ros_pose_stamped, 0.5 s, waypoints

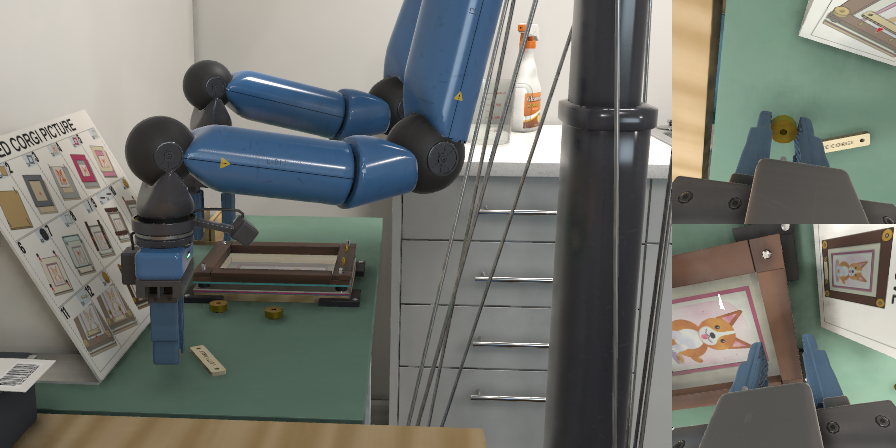R 462 -3 81, -1 0 -100, 100 1 -1, 36. L 432 396 44, 0 0 -100, 9 -100 0, 25. Base. Camera 176 1348 418, 7 -97 -23, -100 -7 0
right_pose: {position: {x: 0.4617, y: -0.0026, z: 0.0809}, orientation: {x: -0.704, y: -0.710, z: 0.002, w: 0.002}}
right_gripper: {position: 0.0358}
left_pose: {position: {x: 0.4323, y: 0.3961, z: 0.0444}, orientation: {x: -0.999, y: -0.043, z: -0.001, w: 0.000}}
left_gripper: {position: 0.0247}
base: {forward: 0.0000, left: 0.0000, turn_left: 0.000}

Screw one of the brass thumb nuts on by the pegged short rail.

right_pose: {position: {x: 0.4590, y: -0.0990, z: 0.0831}, orientation: {x: -0.618, y: -0.786, z: 0.002, w: 0.001}}
right_gripper: {position: 0.0418}
left_pose: {position: {x: 0.4385, y: 0.3306, z: 0.0622}, orientation: {x: -0.973, y: -0.231, z: 0.000, w: 0.001}}
left_gripper: {position: 0.0128}
base: {forward: 0.0003, left: 0.0002, turn_left: 0.000}
